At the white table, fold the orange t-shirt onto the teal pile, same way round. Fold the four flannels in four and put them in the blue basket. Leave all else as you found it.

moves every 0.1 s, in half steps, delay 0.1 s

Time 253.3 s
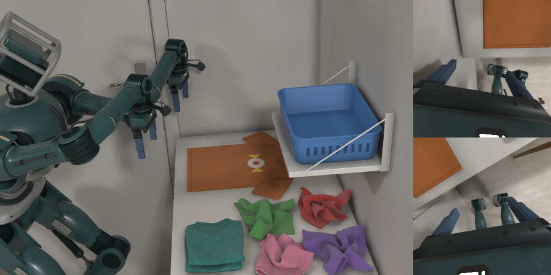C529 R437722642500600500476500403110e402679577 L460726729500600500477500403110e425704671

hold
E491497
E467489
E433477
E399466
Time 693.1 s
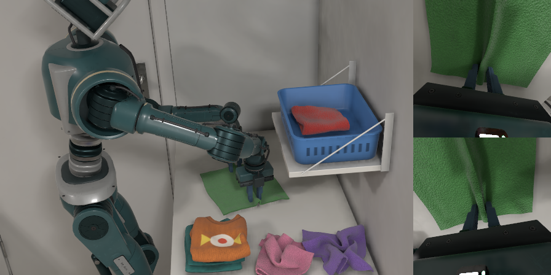C529 R518773634497599512596499526017e498681566 L506772680503599489403500474018e430721703

L498508502500500502497
R498508500500500500497
L498506502500500502497
R500508500500502502497
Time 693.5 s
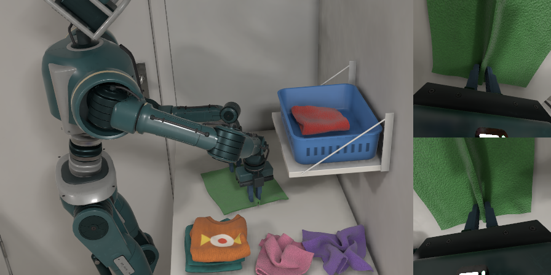C529 R518773634498599512597499526013e498681567 L506772680503599489403500474014e431721703

L500508500500500500497
R498506498500500500497
hold
hold
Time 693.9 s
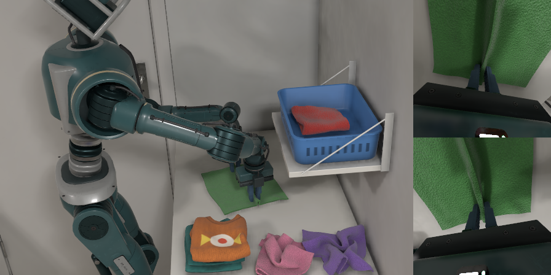C529 R518773634498599512597499526012e498681567 L506772680503599489403500474013e430721703

R498508500
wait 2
R500508498500500502494 L498508502500500502494
R498508498500500502494 L498508502500500502494
R498508498500500500495 L498508500500500500494
R498508498500500500495 L498508500500500500495
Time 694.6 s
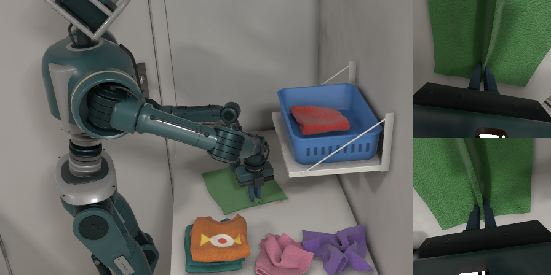C529 R518773634498599512597499526010e498681566 L506772680503599489403500474007e430721703

R498508500500500502495
hold
hold
hold
R496498498501500494500 L496498500500500496500
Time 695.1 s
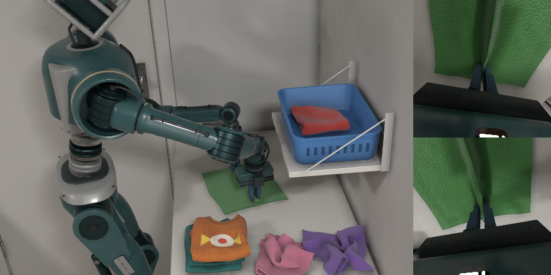C529 R518773634497599512597500526009e498681567 L506772680503599489403500474007e430721703

R494486497503500486500 L494488499503500488500
R498468498506502478500 L498470500504500478500
R502452498506502472500 L502454500506502472500
R506444497506504472500 L512446501506504472500
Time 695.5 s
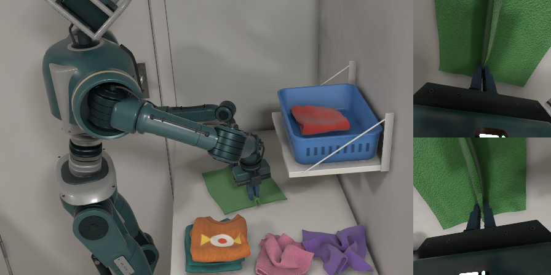C529 R517768634508599515596488525009e498677561 L505767680514599491404511474005e424723705

R512442497506506472500 L522442500506508472500
R518442496506508472500 L532440501506508472500
R520440498506508472500e500476478 L534442501506508472500
R520442498504508474500e501476484 L534442503504508474500
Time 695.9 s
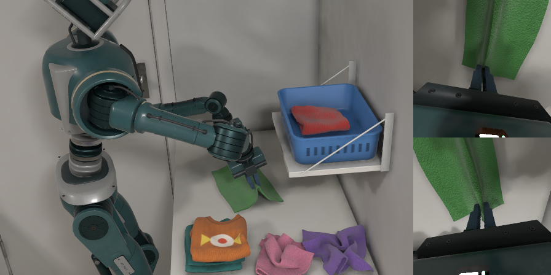C529 R520756633529594518593468520009e498672555 L510755680533594494407531480005e423722708

R520444498504508478500e501478486 L534444503504508478500
R522446498504508480500 L536444503504506480500
R524446498504508480500 L538446503504506480500
R520456498501506484500 L532456503501506484500
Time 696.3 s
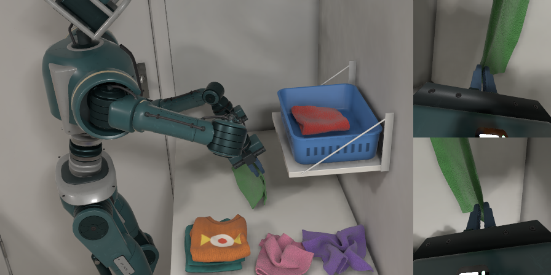C529 R525744633544588519587453514009e498668552 L517743681547588495412546486005e426721710

R516468499501504488500 L524468504501504488500
R510484499 L512484503501502494500
hold
hold
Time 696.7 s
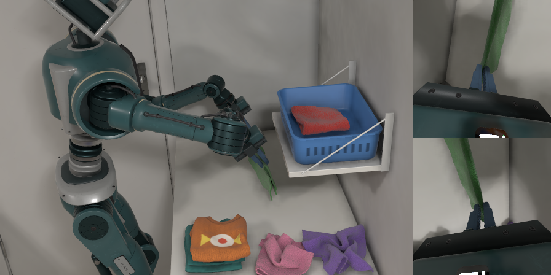C529 R527739633551584519584447511009e498666552 L521738681553585494415552489005e427720711

hold
hold
R500500500
hold
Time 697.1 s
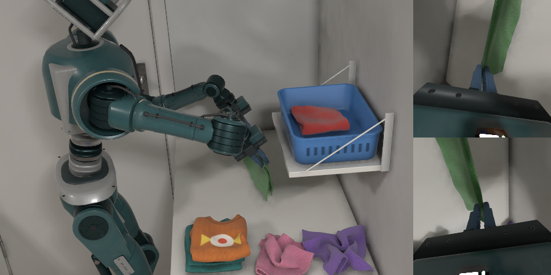C529 R527739633551584519584447511009e498666552 L521738681553585494415552489005e427720711

hold
hold
R490506499500500498500 L490506499502500496500
R478514498500500496500 L478512498503500494500
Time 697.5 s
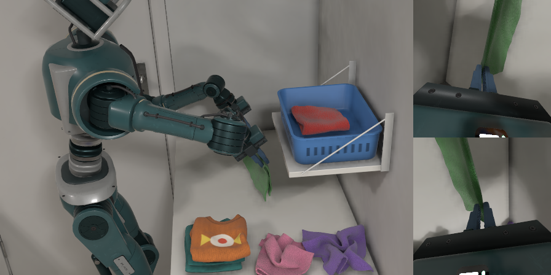C529 R527739633551584519584447511009e498667552 L521738681553585494415552489005e426720711

R462522495501500494500 L462520497503500492500
R452522494501502494500 L450522494501500492500
R445524491501502494500 L444524493501500492500e433520504
R442522493501500494500e496522504 L442522493503500494500e436518502
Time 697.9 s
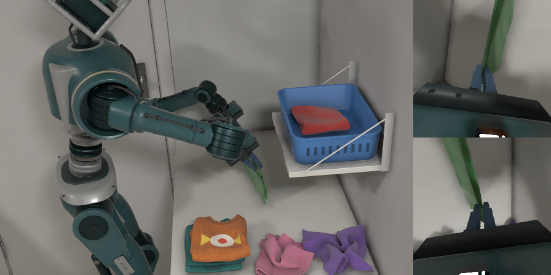C529 R518743632554582519582443510007e497672552 L511743680558581495419557489005e415724713

R443526491 L444524493503500494500
R447530491500500496500 L446528493
R448536494 L450536496500500498500
R452540494498500496500 L452540496500500498500
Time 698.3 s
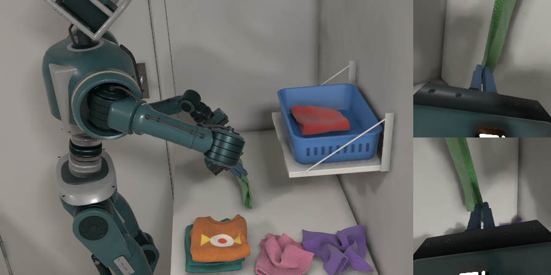C529 R507748630557580520580441510007e496678552 L501747679560580496420559490005e402726714

R454542494 L454544494500500496500
R456544494500500498500 L454542494
R456544494e487536513 L454544496
R456544494500502498500e489534515 L456544496502500498500
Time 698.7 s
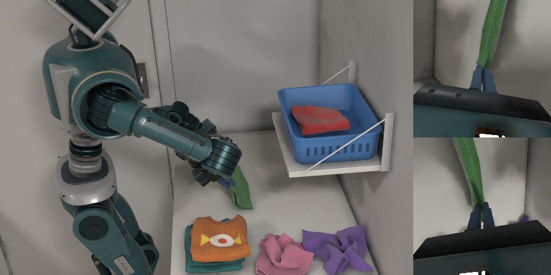C529 R498757629558579520579439511007e493686555 L491756677562579496421561490005e391726715

R456544494500502496500 L456544494500500496500
R456542494500500496500 L456542494500500496500
R464534493 L462534497
R474524496 L474524498502500498500
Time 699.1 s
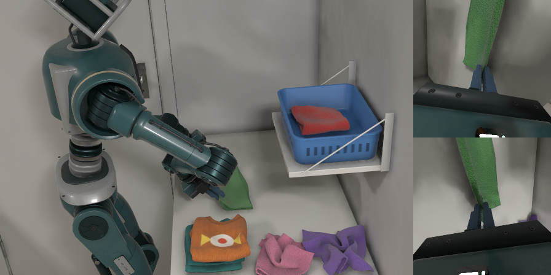C529 R489766628560578520577438510007e490694557 L482765676563577496423563490005e381724714

R486514497 L488514499
L496506500
hold
hold
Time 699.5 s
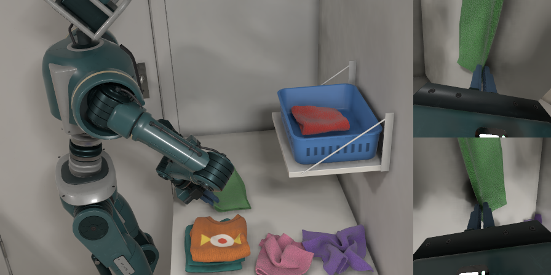C529 R486768628560578520577438510007e489695558 L480768676564577497423563490005e379724714

R500500502501500494517 L498498500498500496519
R498498504501500490500 L496498498499500494500
hold
L498500498500500498500
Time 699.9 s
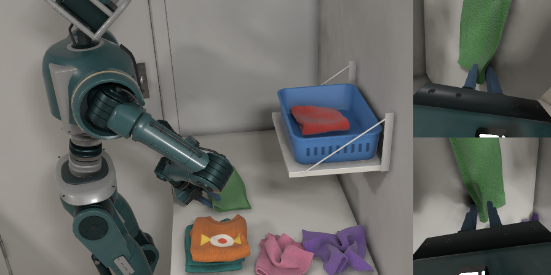C529 R486768628563575520575434510024e488697559 L479767676566575496425565490024e377724714

L500500498
hold
hold
hold
R492494499500500504500 L494492499500500504500
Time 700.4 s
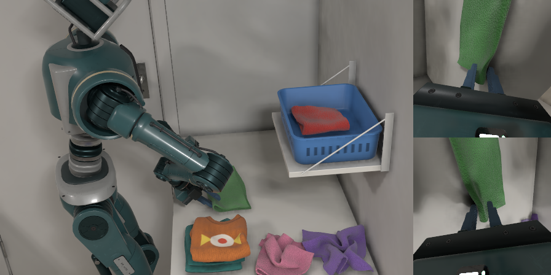C529 R486768628563575520575434510024e488697559 L479767675566575496425565490024e377724714

R484486499499500508500 L488484497499500508500
R482472496499500514500 L484472499499500514500
R484464495498500520500e515470487 L486464499498500518500
R493458493496500522500 L492458503498500520500
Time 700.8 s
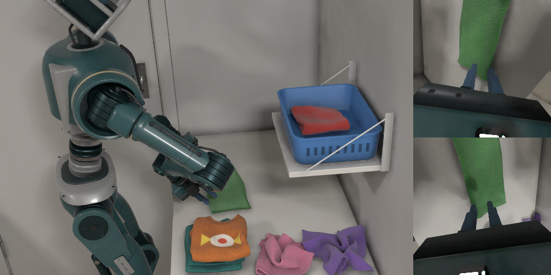C529 R483762627554582519582443510024e490693557 L476761675558582495419557489024e379724715

R499458494496500522500 L497456506498500522500e536508497
R505466494498500518500 L503464506498500518500e537506495
R508476495499500512500 L506476505497500512500
R506488499 L506488505499500506500
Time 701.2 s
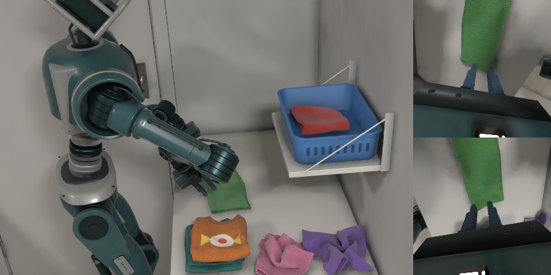C529 R484756626545588518587453511024e492686553 L477754676548587494413548488024e386725715

R502496500
hold
hold
R504500504496494500540 L508500505496496504500
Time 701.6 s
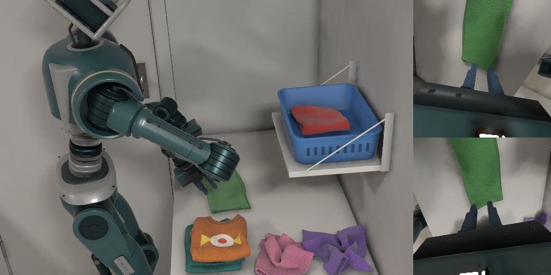C529 R484755626545588518587453512024e493685553 L477754677548588494412547489024e387725715

R507498511492486499540 L515500511493492509500
R513498517488478499540 L526496520489486513500
R514498521484472499533 L532494527485482515500
R516498523480470498500 L536494527484482517500
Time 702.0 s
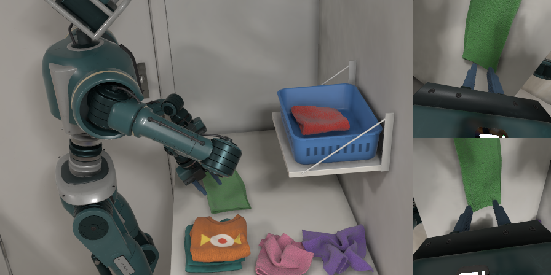C529 R486755629543589517584454527055e495683557 L482754680541591491411539478024e393726714

R516498523480468498500 L536496527484482519500
R516498521480468498500 L536496527484482519500
R516498521482470498500 L532494525482480519500
R516500523482470498500e517472540 L532494523484480519500
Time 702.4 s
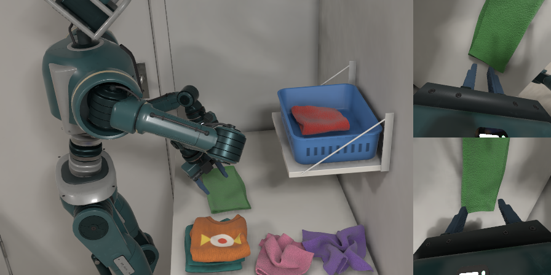C529 R489755634541590514575458552070e499678564 L489753686530594485410523462024e403726713

R516500523482470498500 L532494523484482519500
R514500521480470496500 L532496523484482519500
R514500521480468496500 L532494523484482517500
R514500523482468498500 L532494523487482513500
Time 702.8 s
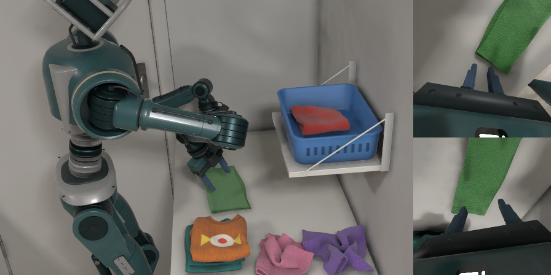C529 R492755638540591510560466572070e501673572 L496752690520595477414506449024e414725712

R514500523482468498500 L534494523489482509500
R512502521484468499500 L534496523494480505500
R512502521484468499500 L534496523496480500500
R512504521484468499500 L536496523498482498500
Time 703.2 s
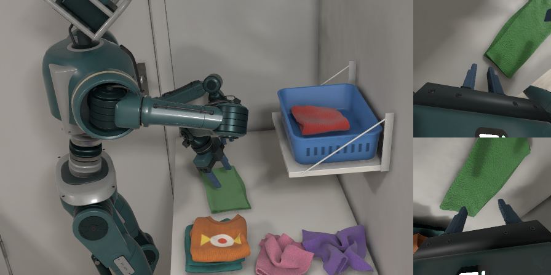C529 R495755643538592508541475588070e502669579 L503751695520595474422499437024e420723711

R512506521486468499500 L534496523498482498500
R512508521486468499500 L534496523498482496500e519494490
R510510523484468499500 L532496521498482496500
R510510521484468499500 L532496521498482498500
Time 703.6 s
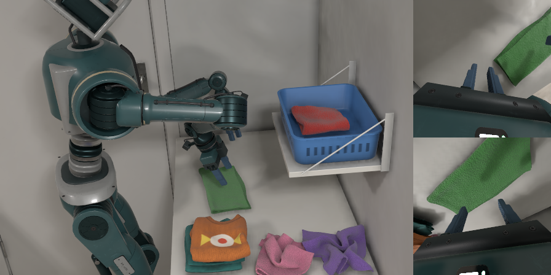C529 R497757648538592507519485597070e502666585 L510750700525594475431499428024e424721710

R510512521484468499500 L534496523498480498500
R510512521486468499500 L532496521498480498500
R510512521486468499500 L530496519498482496500
R509510517488474499500 L525498516500486498500
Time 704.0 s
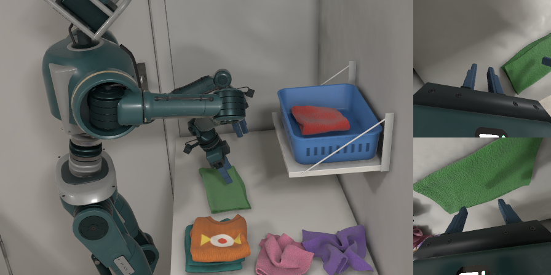C529 R500759652537593505495496600070e501665592 L517749704529593478441499419024e428720710

R507508513492482499500 L519498512500490498500
R503504506496490500500
R500502502498496500500
hold
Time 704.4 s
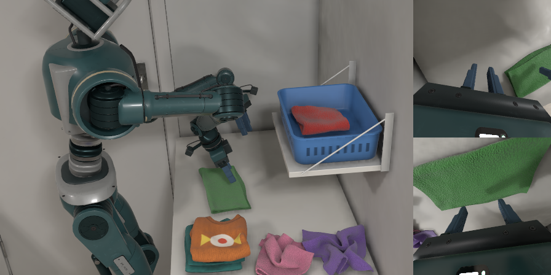C529 R500761654537593505486500599070e501665594 L519749706531593479445500417024e430719710

hold
R497532488500504504500
R496560480499506506500
R496552482
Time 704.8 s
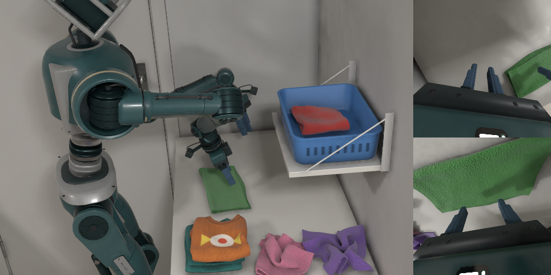C529 R500768651535594503489500599070e500669594 L519749706531593479445500417024e430719710

hold
R498502500
hold
hold
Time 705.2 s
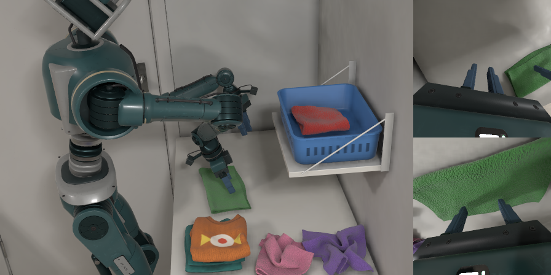C529 R500769651535594504489500599070e500671593 L519749706531593479445500417024e430719710

R500502500
R500504500
R500508500
R500508500
R500508500
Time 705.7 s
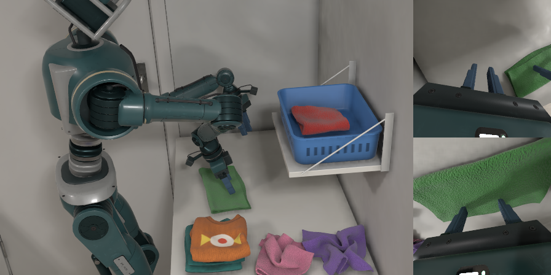C529 R499771651535594504489500599070e499672594 L519749706531593479445500417024e430719710

R502506500
R500506500
R500508500
R500508500
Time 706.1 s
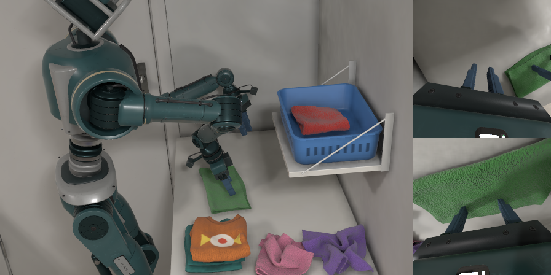C529 R500771651535594504489500599070e499673594 L519749706531593479445500417024e430719710

R500506500500500502500
R500506500
hold
hold
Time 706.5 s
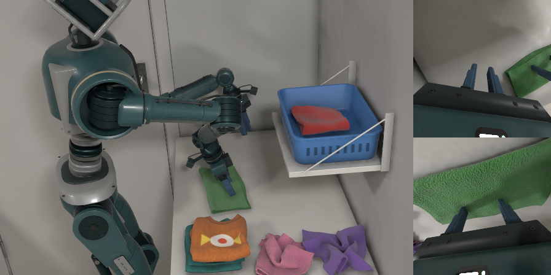C529 R500772651534594503489500599070e499673594 L519749706531593479445500417024e430719710

R500506500500500500497
hold
R500506500500500500497
hold
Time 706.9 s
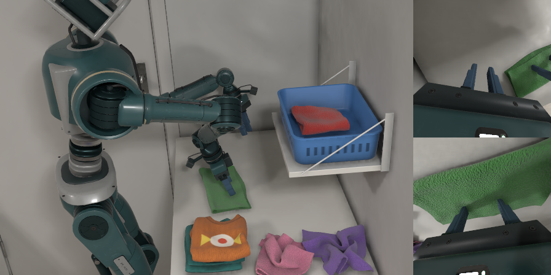C529 R500772651534594504489500599065e499673594 L519749706531593479445500417024e430719710

R500508498500500500497
hold
R498506498500500502497
hold
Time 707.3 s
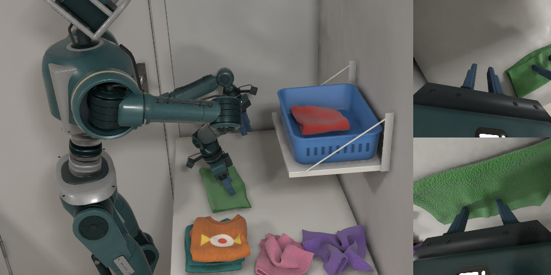C529 R500772651535594504489500599060e499673594 L519749706531593479445500417024e430719710

R500506498500500502497
hold
R500508498500500500497
hold
